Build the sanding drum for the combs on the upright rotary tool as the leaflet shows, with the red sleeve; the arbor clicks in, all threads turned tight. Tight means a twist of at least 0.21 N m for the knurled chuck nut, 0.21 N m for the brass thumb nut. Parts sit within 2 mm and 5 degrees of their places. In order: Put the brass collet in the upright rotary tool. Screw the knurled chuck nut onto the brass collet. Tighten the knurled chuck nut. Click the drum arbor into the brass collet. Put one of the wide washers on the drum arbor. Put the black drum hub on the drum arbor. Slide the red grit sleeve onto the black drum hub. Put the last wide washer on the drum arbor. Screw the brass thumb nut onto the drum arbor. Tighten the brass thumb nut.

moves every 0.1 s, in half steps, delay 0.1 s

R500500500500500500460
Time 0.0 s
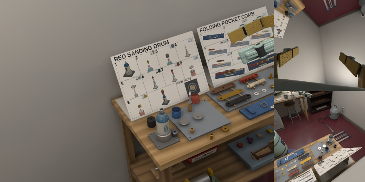C536 R549616444408539499491476403176e695504500

R500506506499502499460
R500516514496506496460
R501534533489514489460
R502550554479524481460
R504564572466534477460
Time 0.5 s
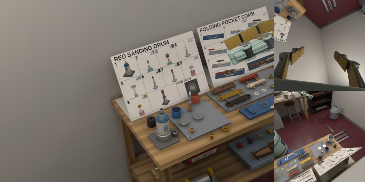C536 R549622450411546504480469407123e694504500

R505572582456546473460
R506576583449552471460
R505574579447556471460
R505572574445560475460
R504568567445562478461
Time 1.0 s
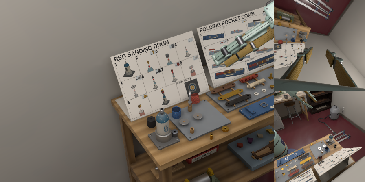C536 R551640471428568513437444447051e690504498

R504568561445562481500
R502568559445562484500
R502568554445564487500
R504568552446566488500
R504572550449566488500
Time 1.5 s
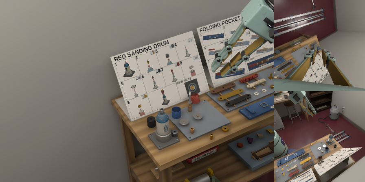C536 R551658485446583509419445519026e679504497

R502574548451566490500
R502578545453566493500
R504580541455568494500
R504586538458568494500
R503592537460570491500
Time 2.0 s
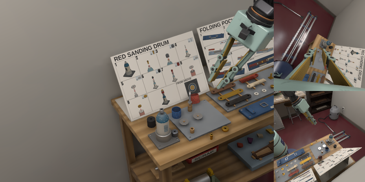C536 R552679496455589501447472580026e659508499

R503582531468558493500
R501556518480538494500
R503530511490522496500
R500526508494516497500
R498528510494516497500
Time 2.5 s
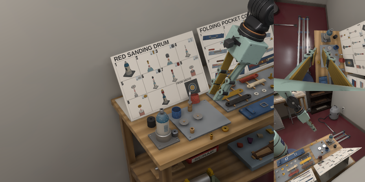C536 R552694501459591499477491597026e642512501

R501530507494516497500
R500530506494516497500
R501538507494520497500
R500554506493524496500
R499556504494522494500
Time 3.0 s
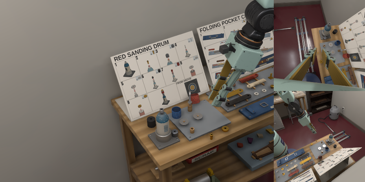C536 R552704502462592500494497600026e631517502

R499544504494514494500
R503524503497508497500
hold
R501502499
hold
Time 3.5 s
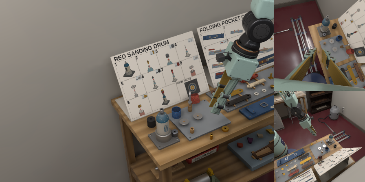C536 R552710503464593501501500600026e624520502

hold
hold
hold
hold
hold
R499514501
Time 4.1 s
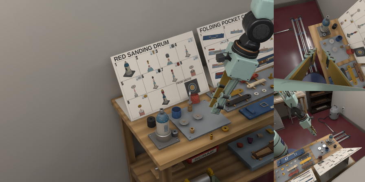C536 R552710503464593501501500600026e623520502

R499530501500500497500
R496560501499500499500
R494578500
R494584500500500503500
R497574500
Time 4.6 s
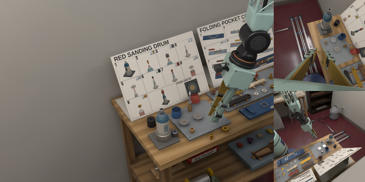C536 R551725503465594500501500600026e606531503

R501554501
R501536501
R501516499
hold
hold
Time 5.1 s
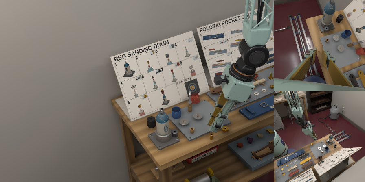C536 R551734503464593500501500600026e596538502

hold
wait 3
R500512500
R500524500
R500538500
R500544500
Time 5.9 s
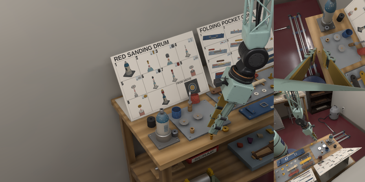C536 R551738503464593500501500600026e592541503

R500538500
R500526500
R501510501
R500506500
R500502500
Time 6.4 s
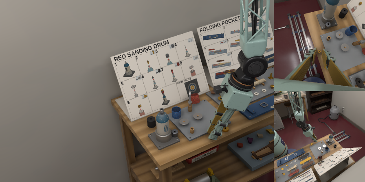C536 R551744503464593500501500600026e585547503

R500500500500500500483
hold
hold
hold
hold
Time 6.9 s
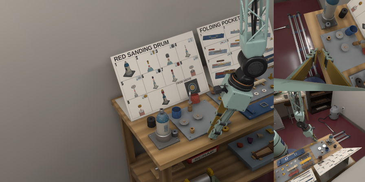C536 R551744503464593500501500600012e585547503

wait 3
R500486500
R497468500
R492440500500500503500
R480422503
R463408505500502503500
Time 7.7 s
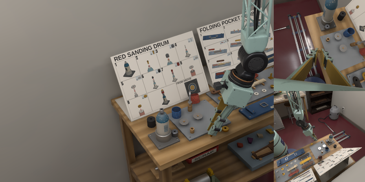C536 R550736503463593500501500600012e596538503

R445404507500502503500
R426410508
R416418509
R408428512500502500500
R404436513500502500500
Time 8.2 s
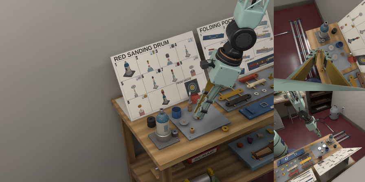C536 R533713505463593501502500600012e613526503

R398444513500502500500
R399454515
R411466512
R426480511500502503500
R448494507
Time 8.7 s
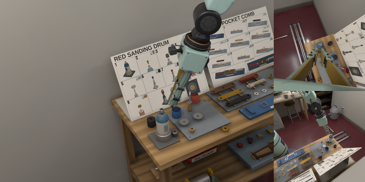C536 R509701508465594501503500600012e610528504

R469504505
R486504503
hold
hold
hold
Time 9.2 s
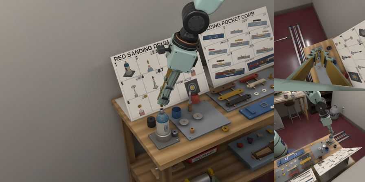C536 R503701509464593501504500600012e607530505

hold
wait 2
R500504500
R500508500
R499510499
R497510500
